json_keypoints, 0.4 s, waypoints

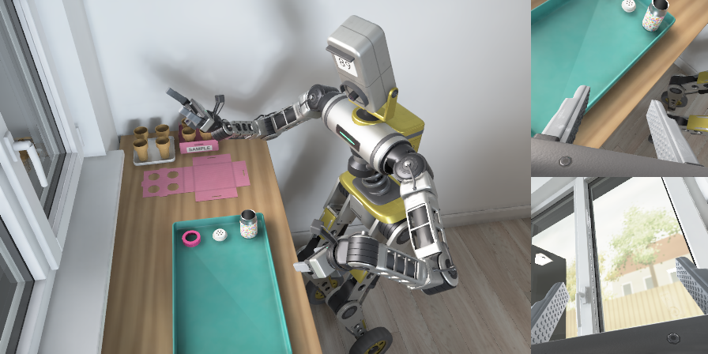R 533 -313 396, 67 0 74, -1 -100 1, 110. L 443 307 259, 14 -67 -73, -98 -21 0, 60. Base. Camera 881 898 1147, -36 -67 -65, -88 48 0
{"right": {"points": [452.8, -313.3, 306.4, 533.7, -248.2, 394.9, 532.4, -378.1, 396.4]}, "left": {"points": [426.2, 387.4, 346.6, 404.4, 298.9, 258.8, 482.4, 315.8, 258.8]}, "base": [0.0, 0.0, 0.000]}

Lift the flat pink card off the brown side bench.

{"right": {"points": [466.3, -278.3, 282.5, 531.7, -165.1, 321.5, 588.9, -279.9, 342.5]}, "left": {"points": [426.1, 387.4, 346.4, 404.4, 299.0, 258.7, 482.4, 315.8, 258.7]}, "base": [-0.3, 0.0, 0.000]}
